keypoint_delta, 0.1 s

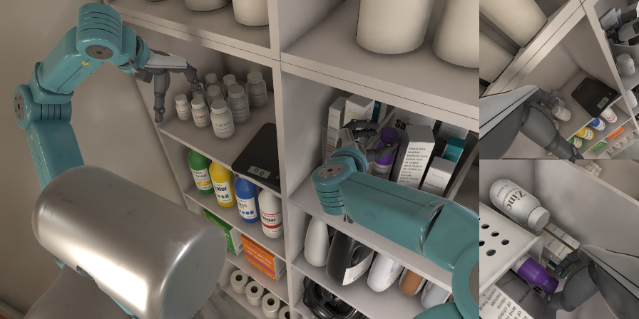R 227 508 520, 89 21 40, -42 7 91, 40, tips 15 20 124, 21 74 125, 4 75 125. L -186 416 592, -5 100 0, -60 -3 -80, 96, tips 15 12 123, 21 -106 124, 4 -106 125. Camera 2135, -9 71 69, 99 13 0

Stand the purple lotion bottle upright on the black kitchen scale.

R510502503501500497496500505t500500500i500500500 L500500500
